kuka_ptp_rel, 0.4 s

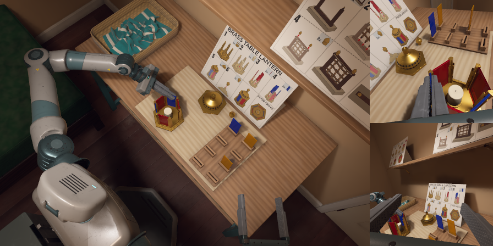R joints 23 33 41 137 -81 88 16, 470 -318 1198, 66 74 -7, 68 -64 -36, 128. L joints 61 71 -69 119 -85 41 -21, 579 246 942, 38 -66 -65, -86 -50 0, 3. Torso joints 682. Base. Camera 212 -248 2166, 25 27 -93, 75 -67 0

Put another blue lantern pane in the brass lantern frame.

R: PTP_REL {A1 0.03, A2 0.01, A3 -0.05, A4 -0.01, A5 -0.03, A6 -0.01, A7 0.02}
L: PTP_REL {A1 -0.20, A2 -0.09, A3 -0.01, A4 -0.08, A5 -0.14, A6 -0.13, A7 -0.03}
L: GRIP(0.0)
